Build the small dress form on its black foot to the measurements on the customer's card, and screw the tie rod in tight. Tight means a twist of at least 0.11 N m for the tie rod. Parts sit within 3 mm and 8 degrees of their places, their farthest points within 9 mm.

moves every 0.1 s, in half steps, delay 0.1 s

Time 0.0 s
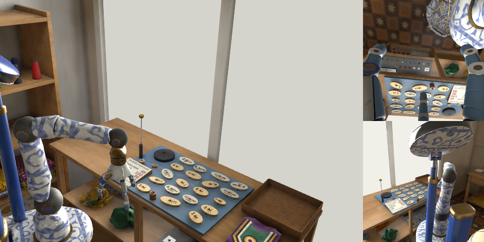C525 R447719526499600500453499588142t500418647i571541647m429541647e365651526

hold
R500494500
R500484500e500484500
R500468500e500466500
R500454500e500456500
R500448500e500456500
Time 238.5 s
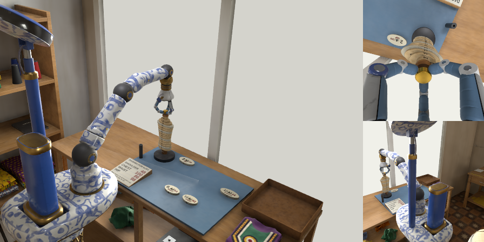C525 R484708699499600501447499585023t500481631i517509632m483510632e435654635

R502498499501610502500
R502500499500610500500
R499500498500608500500
R499498498500608500500
R499498498502610499500
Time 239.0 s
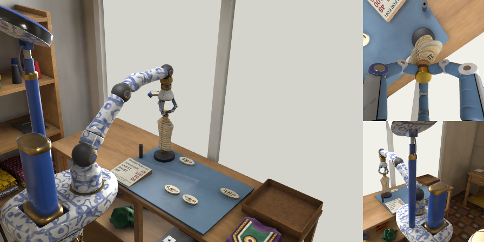C525 R484708699500600500544501590023t500481632i517509632m483510632e432655637

R500500500502610499500
R499498498501610502500
R500498500501610502500
R500498500500610500500
R499498498500610500500t500504498i493499496m504494496
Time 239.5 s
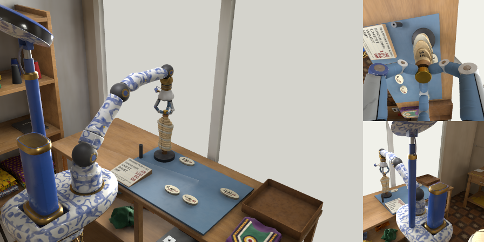C525 R484708699499600500599501511023t500480632i517508632m484510632e430655639

R500500500500610500500t500503498i493501497m502494497
R500500500500610500500m502492497
R499500498500606500500i491502496m503491496
R499500498500580500500i492502497m503492497
R500500500500554500500i493501497m503494497
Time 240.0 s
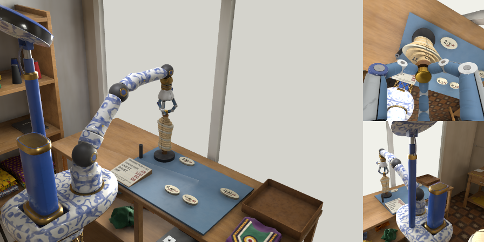C525 R484708699499600500563500422023t500480632i517508632m483510631e428656641

R500500500500540500500t500504498i492500496m504495497
R500500500500538500500t500505497i491499495m506495496
R500500500500498500500m506494496
hold
R500498500500490500500
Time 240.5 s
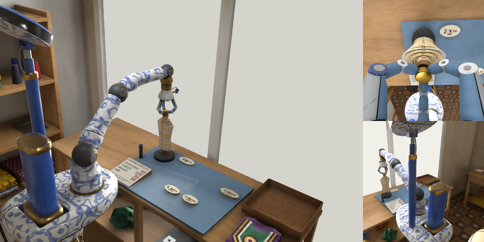C525 R484708699499600500536500407023t500481631i517508631m483510631e428657642

hold
hold
R499500498500506500500
R500500500500512500500t500507496i489497494m509492493
R500498500500520500500t500508496i488496493m510492493
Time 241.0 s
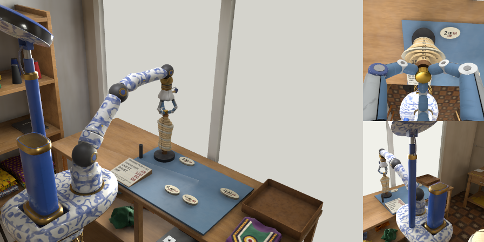C525 R484708699499600500538500408022t500481631i516509631m483509631e428657642

R500498500500526500500m510491493
R500500500500528500500
R500500500500528500500
R500498500500522500500m509490493
R500500500500516500500
